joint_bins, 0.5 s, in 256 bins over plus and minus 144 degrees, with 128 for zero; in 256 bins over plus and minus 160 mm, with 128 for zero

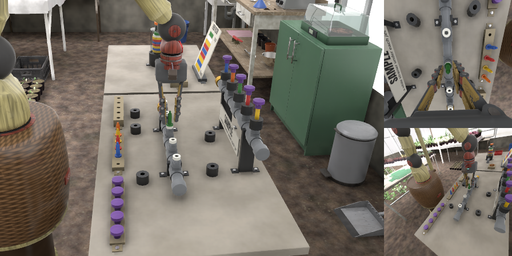R joints -12 7 32 102 0 38 -84, 514 101 128, 0 0 -100, -100 -10 0, 26. Torso joints 249. Camera 505 -1079 697, 6 89 -46, 100 -5 4

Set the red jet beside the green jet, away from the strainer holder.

128 127 127 128 128 130 128 51 128
